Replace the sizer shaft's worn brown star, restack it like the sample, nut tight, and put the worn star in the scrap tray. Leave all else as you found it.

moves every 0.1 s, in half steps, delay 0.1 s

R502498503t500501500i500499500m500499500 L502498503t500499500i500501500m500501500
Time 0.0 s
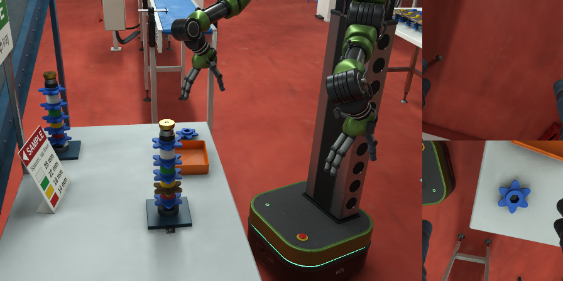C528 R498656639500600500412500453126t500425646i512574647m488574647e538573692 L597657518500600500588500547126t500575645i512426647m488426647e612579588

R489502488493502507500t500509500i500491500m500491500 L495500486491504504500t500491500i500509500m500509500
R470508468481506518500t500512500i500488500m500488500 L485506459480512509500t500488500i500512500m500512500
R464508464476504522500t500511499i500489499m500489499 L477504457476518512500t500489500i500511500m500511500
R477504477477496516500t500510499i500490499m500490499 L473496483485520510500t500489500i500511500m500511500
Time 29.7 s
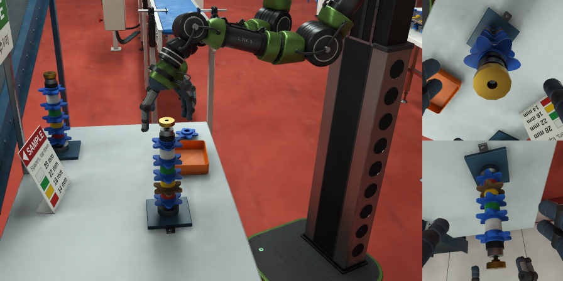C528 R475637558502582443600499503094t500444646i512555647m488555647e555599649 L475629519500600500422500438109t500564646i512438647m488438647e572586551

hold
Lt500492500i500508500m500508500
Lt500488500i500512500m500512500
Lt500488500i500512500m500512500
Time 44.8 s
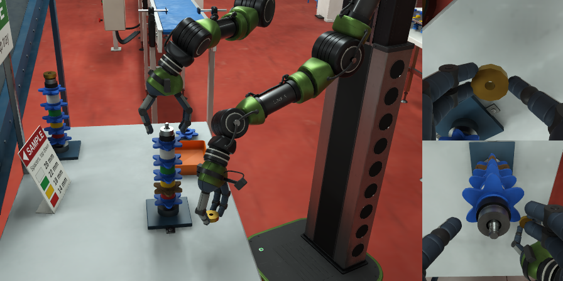C528 R475635520503599487597500524057t500463646i512537647m488537647e535577606 L505680488500600500448500415031t500524644i512477646m488475646e584591543

Rt500512500i500488500m500488500
Rt500512500i500488500m500488500
Rt500512500i500488500m500488500
Rt500502500i500499500m500499500
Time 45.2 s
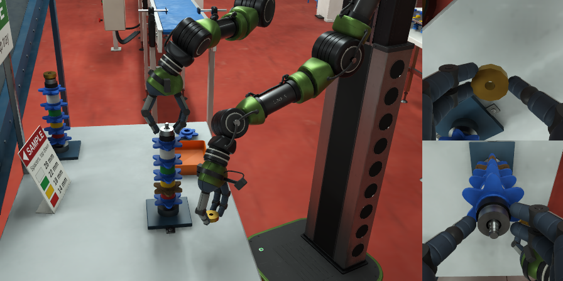C528 R475635520503599487597500524032t500476646i512524647m488524647e535577606 L505680488500600500448500415031t500524644i512477646m488475646e584591543

Rt500506498i500497499m500497499
Rt500512495i500493497m500492497 Lt500486496i500511497m500512496
Rt500516493i500489496m500488496
R502490503
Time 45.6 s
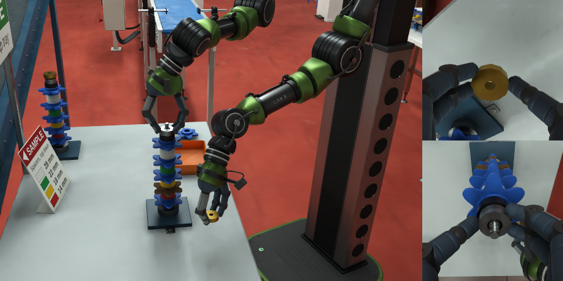C528 R475635520503599487597500524025t500479645i512521646m488522646e535577606 L505680488500600500448500415031t500524644i512477646m488475646e584591543

R502476503t500515495i500488497m500487496
R502456503
R502436503
R505428511
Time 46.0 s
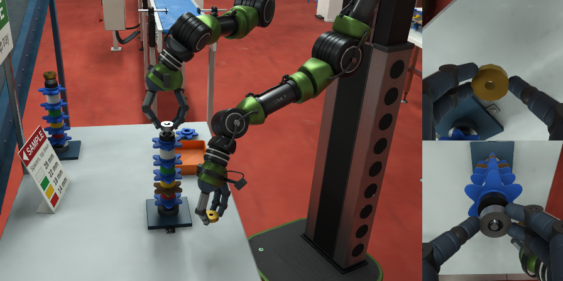C528 R475629520503599487597501524024t500480644i512521646m488522646e535577606 L505680488500600500448500415031t500524644i512477646m488475646e584591543

R508430526
R518448553
R528470583
R536496604
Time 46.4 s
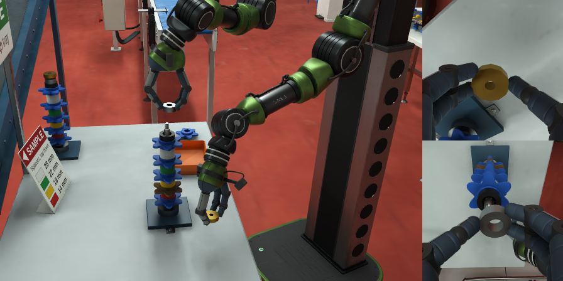C528 R476620525503599487597501524024t500480644i512521646m488522646e536579609 L505680488500600500448500415031t500524644i512477646m488475646e584591543

R541518611
R538544603
R531572586
R521594561
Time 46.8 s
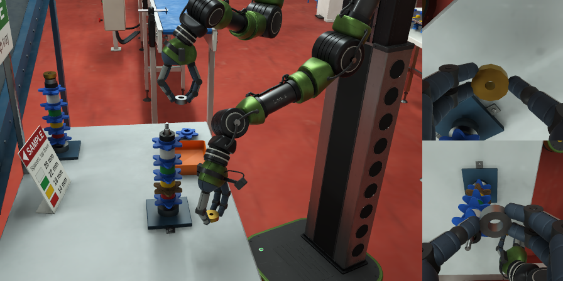C528 R484626545503599486597501524024t500480644i512521646m488522646e546592627 L505679488500600500448500415031t500524644i512477646m488475646e584591543

R512610535
R507618520
R505620511
R504620509
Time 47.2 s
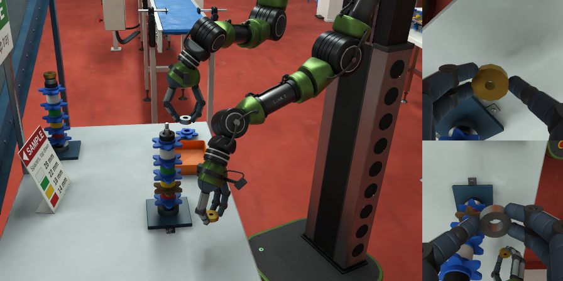C528 R485644550503599487597500524024t500480644i512521646m488522646e549594633 L505680488500600500448500415031t500524644i512477646m488475646e584591543

R504620509
R504618509
R504616509
R505600507
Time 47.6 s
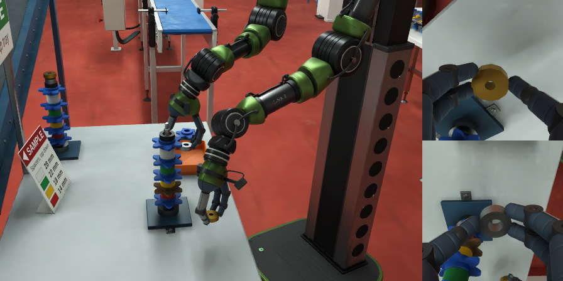C528 R485666551503599487597500524024t500480644i512521646m488522646e549594633 L505680488500600500448500415031t500524644i512477646m488475646e584591543

R505580507
R503550505
R502524503
hold
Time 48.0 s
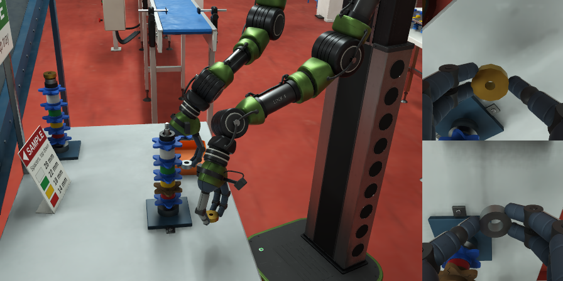C528 R486679552503599487597500524024t500480644i512521646m488522646e547593631 L505680488500600500448500415031t500524644i512477646m488475646e584591543

hold
hold
R502500503 L501498502
R501508502e498508497 L501508502e496508498
R501524502e498524497 L501522502e496524498
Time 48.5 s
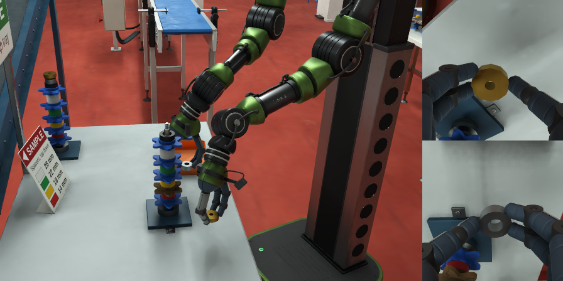C528 R486680552503599487597500524024t500480644i512521646m488522646e547593630 L505680488500600500448500415031t500524644i512477646m488475646e584591543

R501542502e497538495 L501542502e495538496
R501556502e495546493 L501556502e491544494
R500558503e495548493 L501558502e492546496
R500554503e495548493 L501554502e493548497
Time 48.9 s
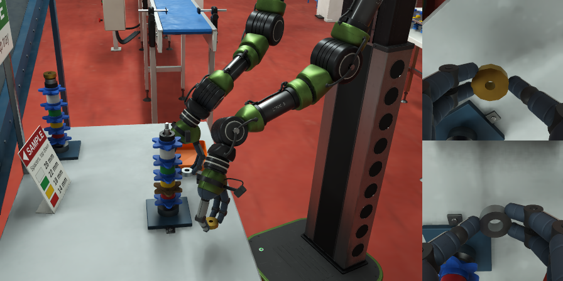C528 R486688552503599487597500524024t500480644i512521646m488522646e546601630 L505688488500600500448500415031t500524644i512477646m488475646e583598542

R501548502t500513496i500487496e498548497 L501546502e496548498
R501536502e500550500 L502536503e501550502
R501520502e501538502 Le503538500
R502506503
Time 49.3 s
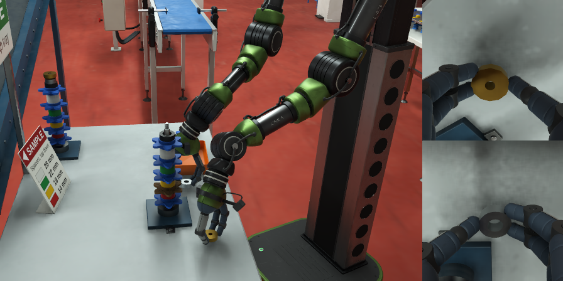C528 R486696552503599487597500524025t500479645i512520646m488521646e546607630 L505696488500600500448500415031t500524644i512477646m488475646e583605542

L501498502
hold
hold
hold
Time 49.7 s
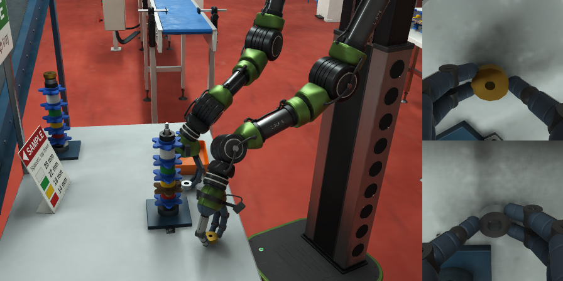C528 R486697552503599487597500524025t500479645i512520646m488521646e547610630 L505697488500600500448500415031t500524644i512477646m488475646e584608543

hold
R501502502 L501502502
R501506502 L501506502
R501508502 L502508503
R501508502 L502508503
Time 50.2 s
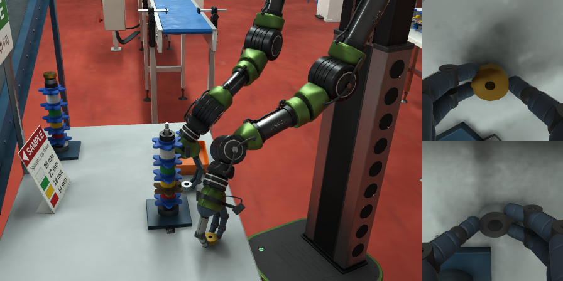C528 R486698552503599487597500524025t500479645i512520646m488521646e546610630 L505698488500600500448500415031t500524644i512477646m488475646e583607542

R501508502 L501508502
R501510502 L501508502
R501498502 L501496502
hold
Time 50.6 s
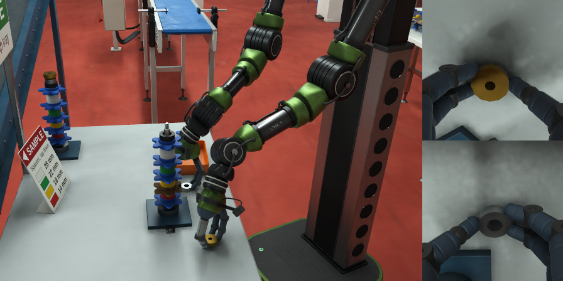C528 R486699552503599487597500524024t500479645i512520646m488521646e546610629 L505699488500600500448500415031t500524644i512477646m488476645e583607542

hold
hold
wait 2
Rt500512496i500490497m500490497 Lt500488497i500510497m500510498
Rt500505499i500496499m500496499 Lt500495499i500504499m500504499
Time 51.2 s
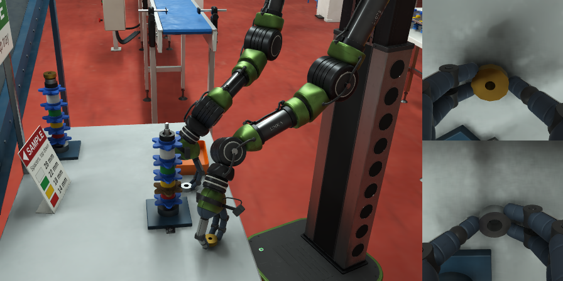C528 R486699552503599487597500524024t500479645i512520646m488521646e546610629 L505699488500600500448500415031t500524644i512477646m488476646e583607542

Rt500499500i500501500m500501500 Lt500501500i500499500m500499500
Rt500498500i500502500m500502500 Lt500502500i500498500m500498500
Rt500497500i500503500m500503500 Lt500503500i500497500m500497500
Rt500497500i500504500m500504500 Lt500503500i500496500m500496500
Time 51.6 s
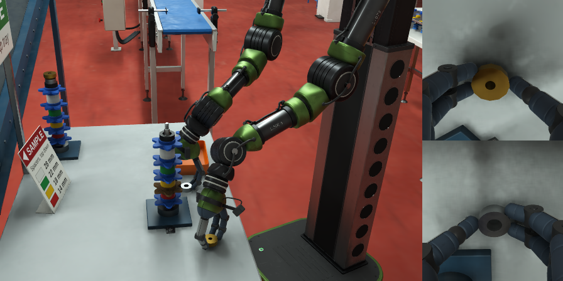C528 R486699552503599487597500524028t500477645i512521646m488523646e546610629 L505699488500600500448500415035t500526645i512475646m488474646e583607542

Rt500490500i500512500m500510500 Lt500510500i500489500m500490500
Rt500483500i500519500m500518500 Lt500518501i500481501m500482501
Rt500477500i500525500m500523500 Lt500520501i500480501m500481501
Ri500523500 Lt500515500
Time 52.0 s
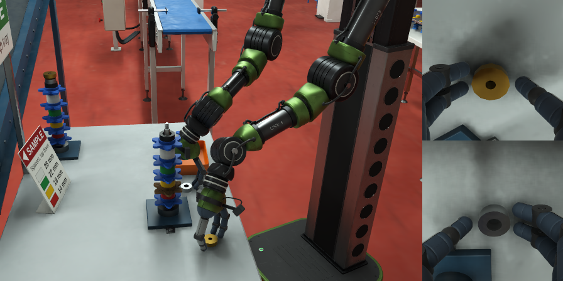C528 R486699552503599487597500524048t500467646i512532646m488532647e546610629 L505698488500600500448500415055t500536645i512465646m488464646e583607542

Ri500519499 Li500493500
Ri500512499
R501498502i500503500 Li500498500
R501482502t500499500i500495501 L501484502
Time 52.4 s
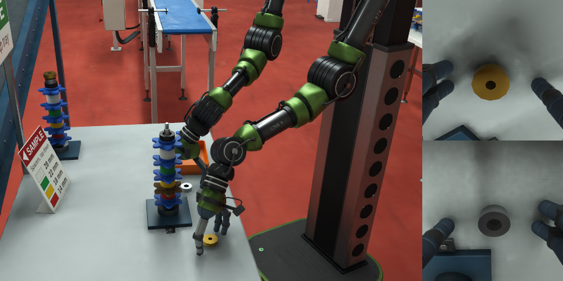C528 R486699552503599487597500524086t500450645i512556646m488549646e546610629 L505699488500600500448500415083t500551646i512451647m488451647e583607542

R501462502i500493501 L501464502
R501434502 L502436503
R502412503 L505414507
R497390500496502498500 L508408511503496505500
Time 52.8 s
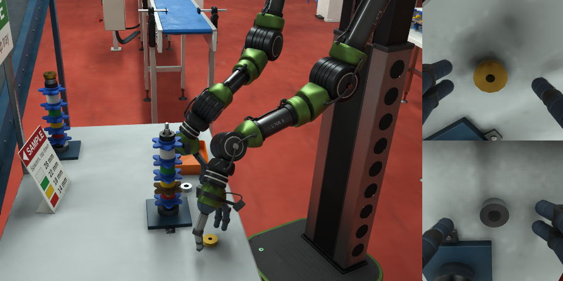C528 R486693552503599487597500524084t500449645i512551647m488550646e548611632 L505693488500600500448500415084t500551645i512450647m488451647e585609544

R492378499495504496500 L515414519509490513500
R479372490485508493500 L520430525515484521500
R468372486475514488500 L522444528518480526500
R459376480465518485500 L525456532521478530500
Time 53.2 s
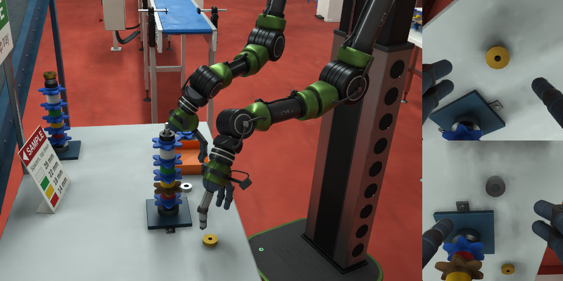C528 R484673551504598483598500521084t500449645i512551647m488550646e549612635 L507678491493600504452500412084t500551645i512450647m488451647e593612547

R455376478463520485500 L526460533520478532500
R454378476463520485500 L528460537521476534500
R456382475463520485500 L528460537521476534500
R465404464466516487500 L528462537522478531500
